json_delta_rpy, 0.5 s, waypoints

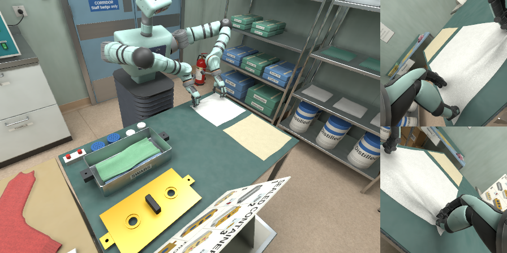R 472 60 855, 1 0 -100, 100 -1 1, 0, tips 13 35 103, 18 45 105, 4 44 104. L 472 256 861, 1 0 -100, -100 1 -1, 52, tips 13 -5 104, 17 -67 105, 3 -73 105. Base. Camera 1172 -620 1517, -56 52 -65, 64 76 6

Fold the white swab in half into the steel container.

{"right": {"position": {"x": -0.8, "y": 0.4, "z": -1.6}, "rotation": {"roll": 0.0, "pitch": -0.7, "yaw": 0.2}, "thumb": {"thumb_x": 1.6, "thumb_y": 11.4, "thumb_z": -4.2}, "index": {"index_x": -1.5, "index_y": -9.0, "index_z": -4.0}, "middle": {"middle_x": 0.2, "middle_y": -3.1, "middle_z": -1.8}}, "left": {"position": {"x": 0.7, "y": -1.2, "z": 1.8}, "grip": 0.67, "thumb": {"thumb_x": 0.0, "thumb_y": -0.2, "thumb_z": 0.5}, "index": {"index_x": 0.0, "index_y": -5.2, "index_z": -0.1}, "middle": {"middle_x": 0.0, "middle_y": -0.2, "middle_z": 0.4}}, "base": {"forward": -0.2, "left": 0.4, "turn_left": 0.0}}
